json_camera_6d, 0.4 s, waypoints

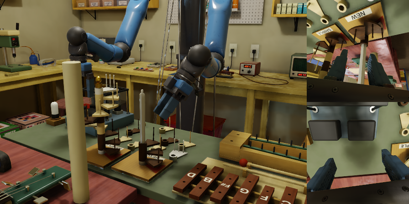R -295 -38 1182, 0 96 26, 87 13 -47, 94. L 26 35 951, -56 83 1, 35 24 -91, 42. Camera 461, 0 -96 -26
{"right": {"position": [-0.295, -0.038, 1.182], "rotation": [0.485, -0.232, 0.843, 0.874, 0.128, -0.468], "gripper": 0.094}, "left": {"position": [0.026, 0.035, 0.951], "rotation": [0.755, 0.501, 0.424, 0.348, 0.242, -0.906], "gripper": 0.042}}

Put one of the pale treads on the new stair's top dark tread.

{"right": {"position": [-0.295, -0.038, 1.182], "rotation": [0.485, -0.231, 0.843, 0.874, 0.129, -0.468], "gripper": 0.094}, "left": {"position": [0.033, 0.086, 1.023], "rotation": [0.771, 0.517, 0.372, 0.277, 0.254, -0.927], "gripper": 0.042}}
